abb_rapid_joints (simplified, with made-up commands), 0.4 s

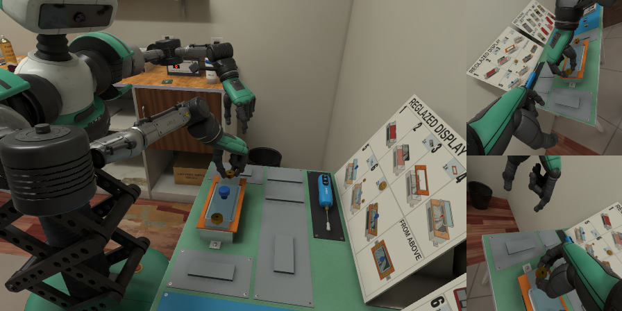R joints 111 36 -101 116 64 -56 52, 490 17 62, 1 -1 -100, 79 61 0, 16, tips 15 30 124, 25 61 126, 7 62 126, -10 43 56, -22 42 51. L joints 90 74 -69 123 89 -62 4, 482 186 121, 0 0 -100, -70 71 0, 43, tips 15 -7 125, 15 -86 126, 6 -44 74, -10 -40 66, -21 -39 60. Torso joints 168. Base. Camera 595 -656 513, -12 85 -51, 99 15 1
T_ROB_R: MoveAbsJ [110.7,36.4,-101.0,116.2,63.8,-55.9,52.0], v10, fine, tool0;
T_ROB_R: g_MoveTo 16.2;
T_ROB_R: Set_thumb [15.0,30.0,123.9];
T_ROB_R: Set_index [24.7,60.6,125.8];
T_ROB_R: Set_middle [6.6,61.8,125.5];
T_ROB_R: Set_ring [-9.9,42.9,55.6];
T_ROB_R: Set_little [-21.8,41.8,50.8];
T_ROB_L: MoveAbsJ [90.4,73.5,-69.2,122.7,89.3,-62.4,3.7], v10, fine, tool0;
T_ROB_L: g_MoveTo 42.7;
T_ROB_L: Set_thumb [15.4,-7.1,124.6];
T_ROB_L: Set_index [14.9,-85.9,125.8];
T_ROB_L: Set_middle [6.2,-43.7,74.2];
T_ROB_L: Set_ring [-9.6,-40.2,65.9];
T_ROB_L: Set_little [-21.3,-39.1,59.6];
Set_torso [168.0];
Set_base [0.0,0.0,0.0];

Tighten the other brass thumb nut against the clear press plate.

T_ROB_R: MoveAbsJ [110.4,29.0,-100.4,116.7,55.4,-75.5,85.1], v80, fine, tool0;
T_ROB_R: g_MoveTo 1.4;
T_ROB_R: Set_thumb [18.1,47.7,118.9];
T_ROB_R: Set_index [21.8,48.1,121.7];
T_ROB_R: Set_middle [5.6,52.6,121.5];
T_ROB_R: Set_ring [-10.0,43.2,55.2];
T_ROB_R: Set_little [-21.5,41.8,50.9];
T_ROB_L: MoveAbsJ [90.3,73.4,-69.2,122.6,89.1,-62.3,3.8], v10, fine, tool0;
T_ROB_L: g_MoveTo 42.2;
T_ROB_L: Set_thumb [15.4,-6.9,124.6];
T_ROB_L: Set_index [14.7,-85.7,125.8];
T_ROB_L: Set_middle [6.2,-43.7,74.3];
T_ROB_L: Set_ring [-9.7,-40.1,65.1];
T_ROB_L: Set_little [-21.1,-39.4,59.2];
Set_base [0.1,-0.1,0.0];
